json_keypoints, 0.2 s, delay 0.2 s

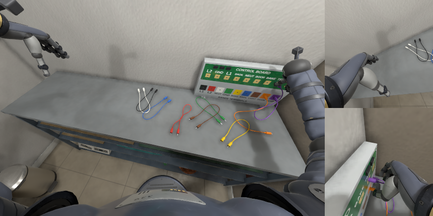R 571 -679 193, 48 -16 -86, -32 -95 0, 13, tips 17 27 106, 17 67 108, 6 43 74, -10 41 64, -22 39 59. L 508 366 388, 0 0 -100, -100 0 0, 96, tips 15 12 123, 21 -106 124, 4 -106 125, -13 -107 122, -28 -104 102. Base. Head -2 52. Camera 126 -3 596, 62 -2 -79, -3 -100 0
{"right": {"points": [513.5, -659.6, 296.1, 576.7, -663.7, 192.8, 566.3, -694.9, 192.9], "thumb": [16.9, 27.3, 106.1], "index": [17.2, 67.1, 108.0], "middle": [6.2, 43.3, 73.7], "ring": [-9.7, 41.2, 64.1], "little": [-21.6, 39.3, 58.7]}, "left": {"points": [508.1, 365.7, 507.5, 450.0, 365.7, 387.6, 566.0, 365.7, 387.4], "thumb": [15.0, 12.0, 123.1], "index": [21.1, -105.7, 124.2], "middle": [4.0, -106.2, 125.3], "ring": [-12.6, -106.9, 121.5], "little": [-28.1, -104.4, 102.2]}, "base": [0.0, 0.0, 0.000], "head": [-0.033, 0.903]}

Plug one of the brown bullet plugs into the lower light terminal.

{"right": {"points": [461.1, -631.2, 317.1, 524.7, -622.4, 214.3, 520.9, -655.2, 214.4], "thumb": [17.0, 27.0, 106.1], "index": [16.7, 67.1, 108.0], "middle": [5.7, 43.5, 73.5], "ring": [-9.7, 40.7, 65.6], "little": [-21.3, 39.3, 58.9]}, "left": {"points": [506.4, 366.7, 507.4, 448.4, 366.6, 387.4, 564.4, 366.7, 387.4]}}
